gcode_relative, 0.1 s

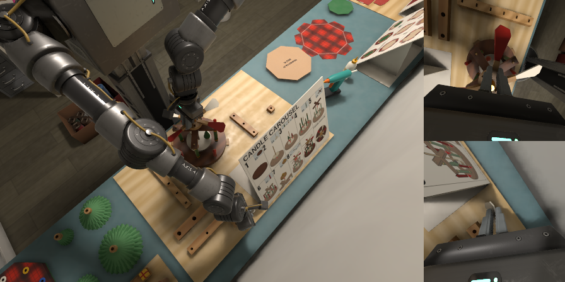R 716 -188 41, 25 25 -94, 85 -51 10, 7. L 374 -103 222, -2 -21 -98, -99 11 0, 11. Base. Camera 712 -303 877, -31 28 -91, 77 63 -7

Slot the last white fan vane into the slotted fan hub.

T1 G91 G1 X0.0 Y0.0 Z0.0 A0.0 B0.0 C0.0 S0.0
T2 G91 G1 X0.0 Y0.0 Z0.0 A0.0 B0.0 C0.0 S26.0
